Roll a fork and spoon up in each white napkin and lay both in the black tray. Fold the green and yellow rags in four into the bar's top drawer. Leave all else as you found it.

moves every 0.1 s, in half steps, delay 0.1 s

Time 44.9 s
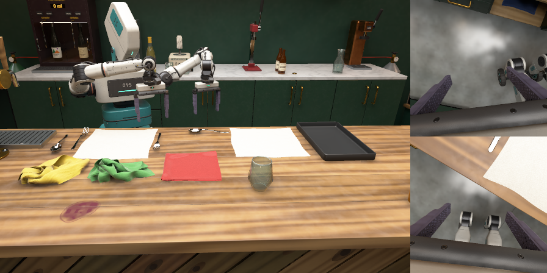C524 R438632597500600500409500459128e364576592 L504646666500600500409500459128e500577741

hold
R500496500 L500496500
R500488500e500488500 L500488500e500488500
R500476500e500476500 L500476500e500476500
R500466500e500466500 L500466500e500466500
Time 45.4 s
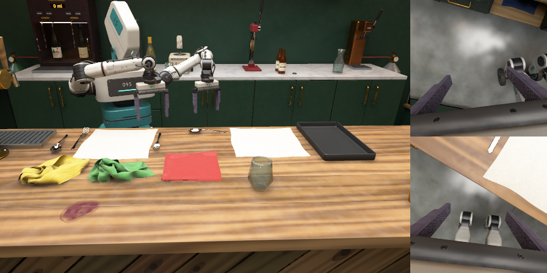C524 R438629597500600500409500459128e364575592 L504644666500600500409500459128e500576741

R500458500e500460500 L500458500e500460500
R500450500e501454501 L500450500e500456500
R500452500e501454501 L500450500e500456500
R500454500e501456501 L500454500e500456500
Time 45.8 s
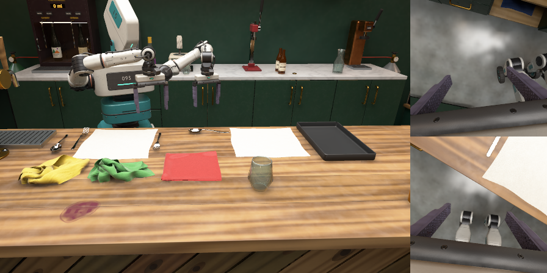C524 R438619597500600500409500459128e364566592 L504634666500600500409500459128e500567741

R500458500e500458500 L500458500e500458500
R500458500e500458500 L500460500e500458500
R500458500e500458500 L500460500e500458500
R500458500e500458500 L500460500e500458500
